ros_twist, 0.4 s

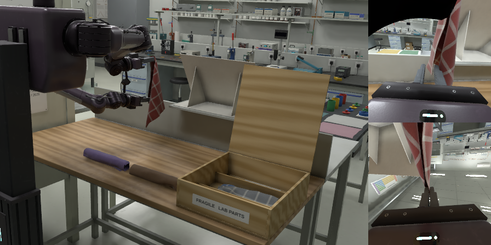R 703 63 1303, 94 -30 14, 31 95 -1, 2. L 692 82 1099, 99 -12 -11, -12 -99 0, 22. Base. Camera -802 -1187 1544, 79 54 -28, 58 -82 4

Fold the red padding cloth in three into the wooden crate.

right_twist: {linear: {x: 0.000, y: 0.000, z: 0.000}, angular: {x: 0.00, y: 0.00, z: 0.00}}
right_gripper: {position: 0.000}
left_twist: {linear: {x: 0.045, y: -0.005, z: -0.006}, angular: {x: 0.00, y: 0.00, z: 0.00}}
left_gripper: {position: 0.022}
cmd_vel: {linear: {x: 0.000, y: 0.000}, angular: {z: 0.000}}
